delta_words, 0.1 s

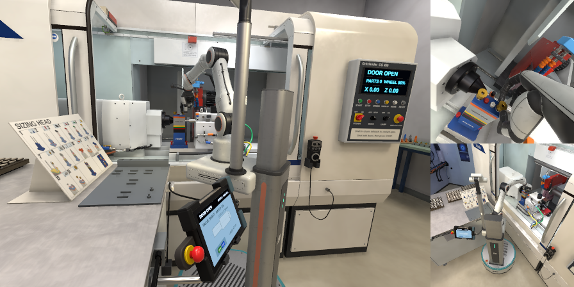R -241 108 1642, -3 100 5, -17 -5 98, 6, tips 15 45 155, 33 83 158, 9 63 98, -14 59 87, -30 58 79. Base. Camera 1273, 1 20 98, 100 -4 0

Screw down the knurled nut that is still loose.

R right 0 close 6t509506497i494494496m500500499r500500500l501500499
